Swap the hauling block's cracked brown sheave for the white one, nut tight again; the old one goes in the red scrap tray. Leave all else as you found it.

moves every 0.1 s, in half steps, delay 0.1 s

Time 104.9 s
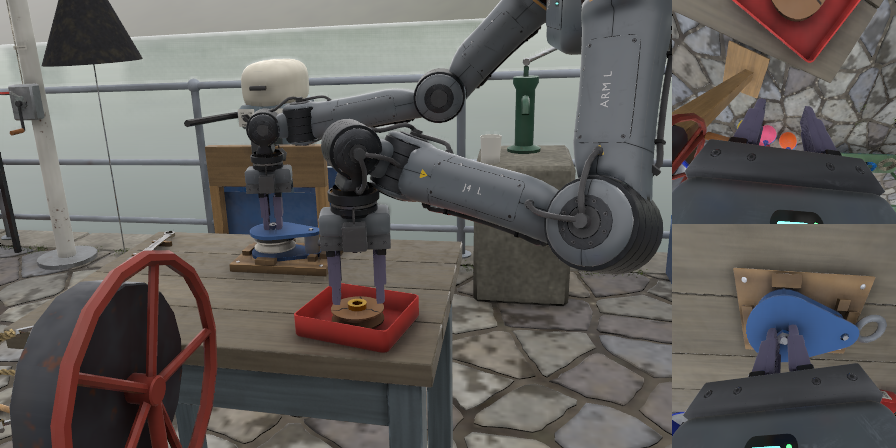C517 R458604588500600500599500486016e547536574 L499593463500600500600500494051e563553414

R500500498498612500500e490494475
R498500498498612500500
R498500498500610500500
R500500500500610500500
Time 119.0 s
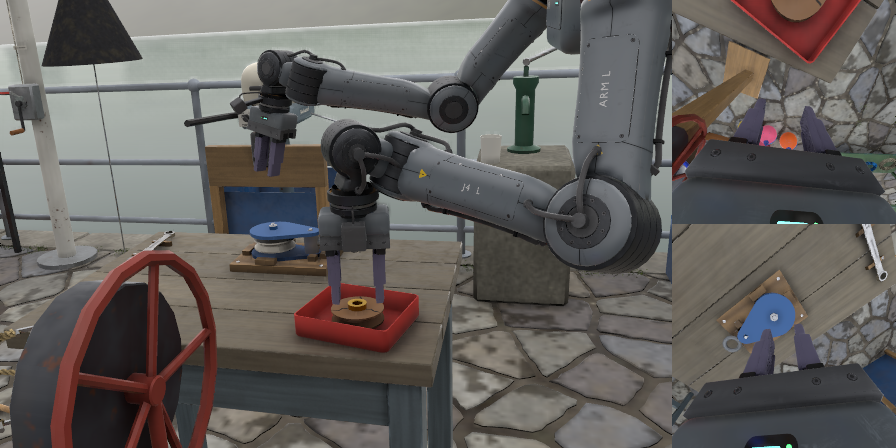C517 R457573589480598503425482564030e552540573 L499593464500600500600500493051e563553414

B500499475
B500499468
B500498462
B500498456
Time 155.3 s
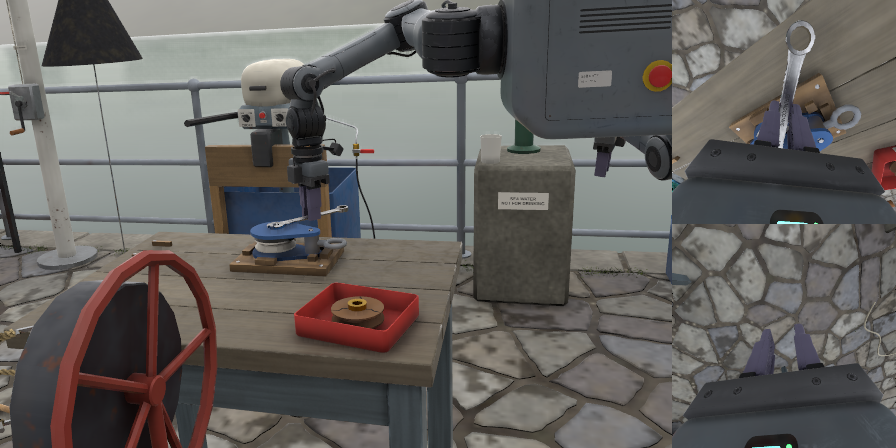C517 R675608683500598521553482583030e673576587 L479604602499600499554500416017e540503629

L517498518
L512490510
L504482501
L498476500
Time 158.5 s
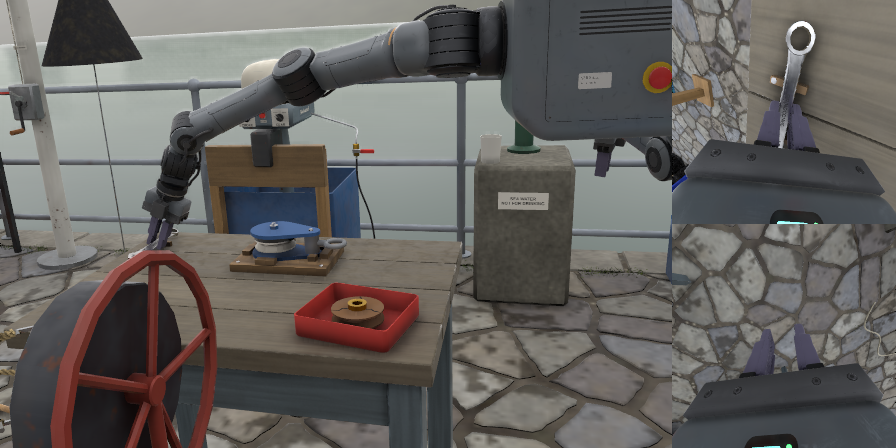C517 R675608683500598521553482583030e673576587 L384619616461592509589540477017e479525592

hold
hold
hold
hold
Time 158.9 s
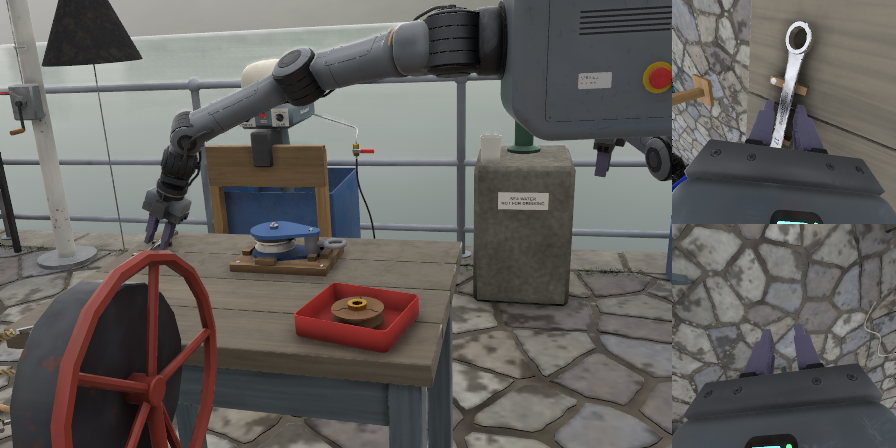C517 R675608683500598521553482583030e673576587 L384619616461591509589540477031e479525592

L502498500
L508484499
L514466498
L512450498
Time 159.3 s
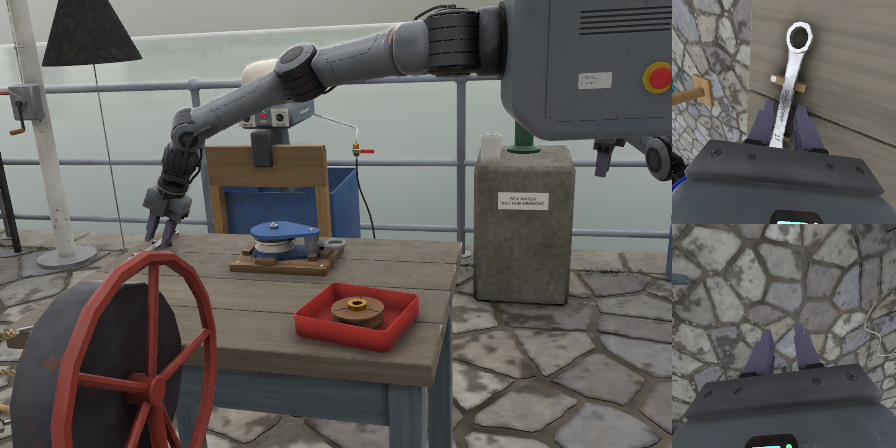C517 R675608683500598521553482583030e673576587 L386616616461591509589540477031e480523594

L508438497
L504428497
L502424500
L500440500
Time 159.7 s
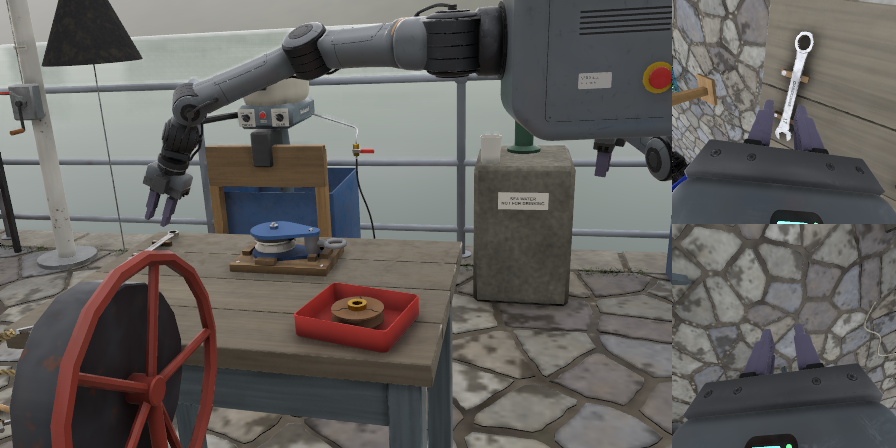C517 R675608683500598521553482583030e673576587 L387602616461591509588541477031e484512601

L500462500
L502484498
hold
L500500502
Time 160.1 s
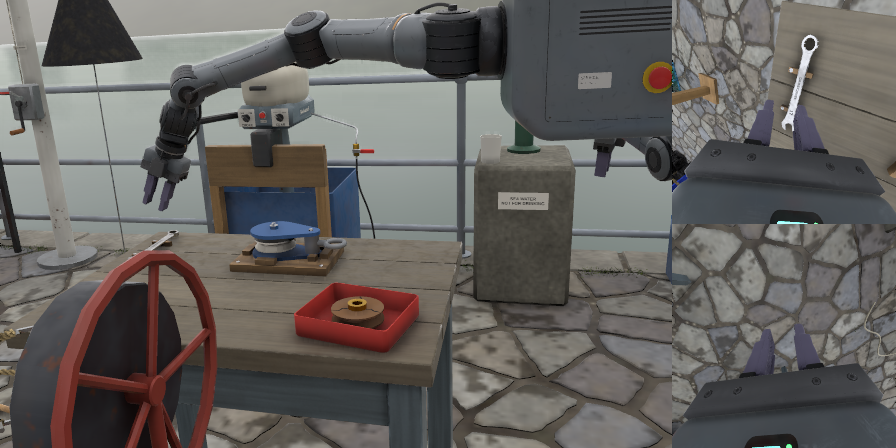C517 R675608683500598521553482583030e673576587 L388595615461592509589540477031e485507602

hold
hold
hold
hold
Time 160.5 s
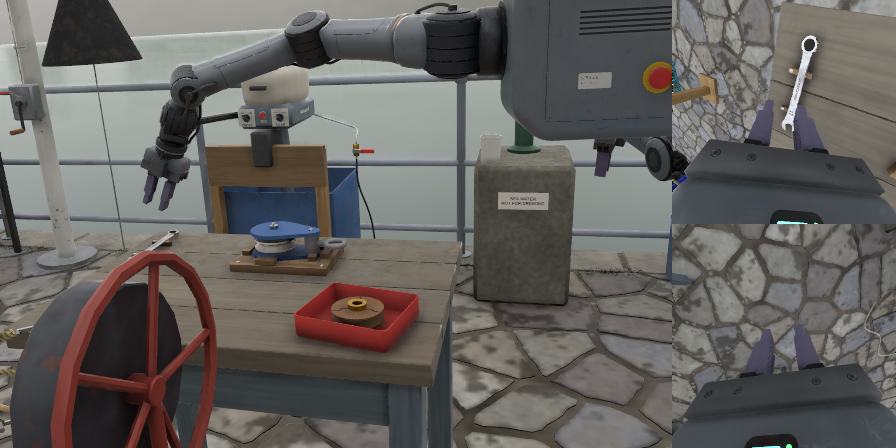C517 R675608683500598521553482583030e673576587 L387595616461591509589540477031e485507602

hold
hold
hold
hold
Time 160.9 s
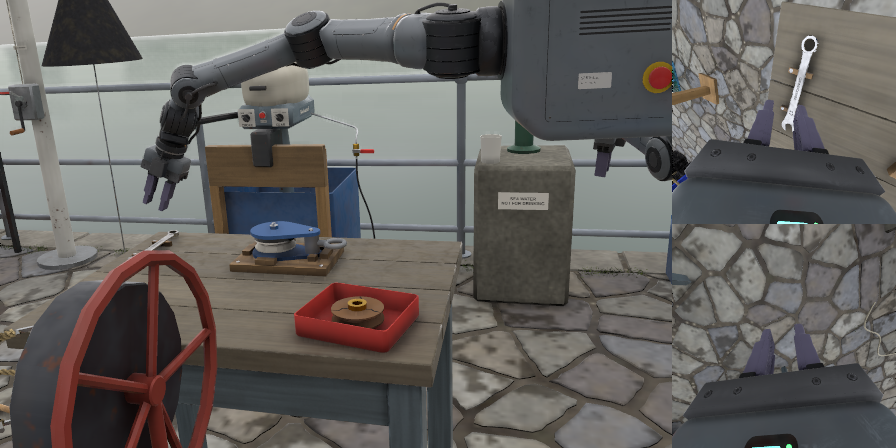C517 R675608683500598521553482583030e673576587 L387595616461591509589540477031e485507602

done
